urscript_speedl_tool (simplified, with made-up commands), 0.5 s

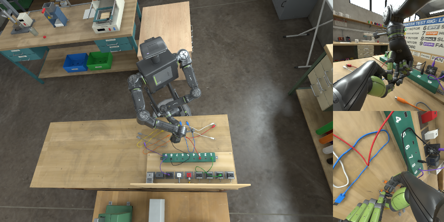R -146 1409 472, -43 66 62, -7 66 -75, 20, tips 15 29 124, 24 64 125, 6 64 125, -10 40 66, -21 39 60. L -145 1413 489, -5 63 -77, -88 34 33, 0, tips 16 -37 124, 16 -57 126, 7 -46 63, -10 -43 56, -22 -42 51. Base. Camera 1492, -13 89 44, 99 15 0

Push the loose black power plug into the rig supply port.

right: speedl(in_tool([0.000, 0.001, 0.002, 0.00, 0.00, 0.00]), a=5)
right: rq_move(255)
right: set_thumb([0.000, 0.010, 0.001])
right: set_index([0.000, -0.014, 0.000])
right: set_middle([0.000, -0.013, 0.000])
right: set_ring([0.000, 0.000, 0.000])
right: set_little([0.000, 0.000, 0.000])
left: speedl(in_tool([0.000, 0.000, 0.000, 0.00, 0.00, 0.00]), a=5)
left: rq_move(255)
left: set_thumb([0.000, 0.000, 0.000])
left: set_index([0.000, 0.000, 0.000])
left: set_middle([0.000, 0.000, 0.000])
left: set_ring([0.000, 0.000, 0.000])
left: set_little([0.000, 0.000, 0.000])
set_base([0.000, 0.000, 0.000])
